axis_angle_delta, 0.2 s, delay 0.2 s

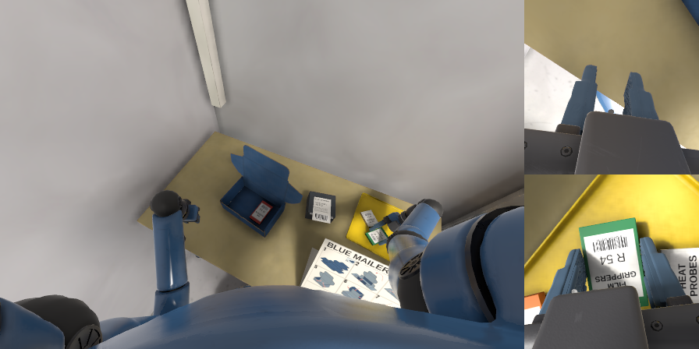R 314 -532 890, -12 52 -84, 97 23 0, 55. L 411 224 1036, 18 -1 -98, -10 -100 0, 30. Base. Head -6 56. Camera 101 -9 1759, 56 -6 -83, -10 -99 0

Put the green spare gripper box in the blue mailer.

right position: -0.1 0.0 2.2; gripper: 5.3
left position: 0.0 0.1 0.0
base: 0.0 0.0 0.0
head: 0.1 0.0
